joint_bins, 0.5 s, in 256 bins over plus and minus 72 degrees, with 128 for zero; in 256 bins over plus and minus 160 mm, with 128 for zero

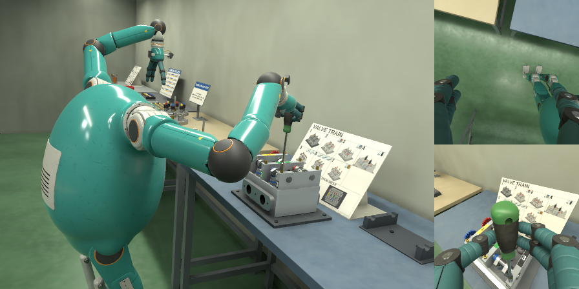R joints 6 88 34 123 96 -55 100, 446 -326 1223, 79 43 -44, 48 -88 1, 25, tips 0 -21 145, 12 22 146, -12 20 146. L joints 165 97 -130 94 -60 111 -68, 337 430 1255, 0 0 -100, 0 -100 0, 126, tips 0 75 145, 12 -74 147, -12 -74 147. Torso joints 484. Base. Camera -417 -1158 1400, 56 79 -24, 82 -56 7

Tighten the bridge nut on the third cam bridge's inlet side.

126 143 127 145 86 120 193 21 128 128 128 128 128 128 128 128 128 128 128 128 128 128 128 128 255 128 128 128 128 128 128 128 128 128 128 128 128 128
